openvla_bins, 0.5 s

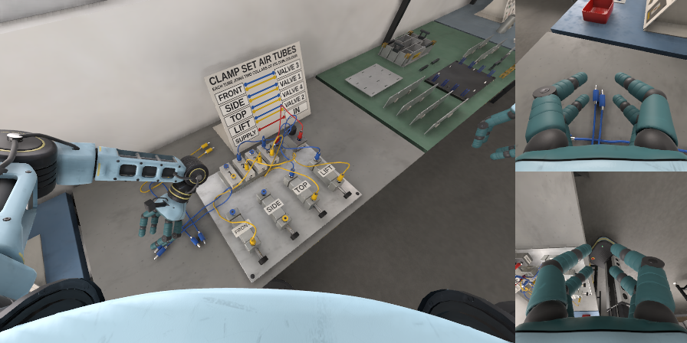R 555 -60 475, -12 60 79, 54 71 -45, 25, tips 19 -20 131, 19 21 131, -19 20 131, -19 -21 131. L -290 184 561, -52 85 10, -78 -52 33, 36, tips 19 26 131, 19 -26 131, -19 -26 131, -19 26 131. Base. Head 2 57. Camera 656, 0 -54 -84

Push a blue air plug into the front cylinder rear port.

128 128 128 128 128 128 56 128 128 128 128 128 128 128 128 128 128 128 128 128 127 130 128 128 128 83 128 128 128 128 128 128 128 128 128 128 128 128 128 128 128 128 128
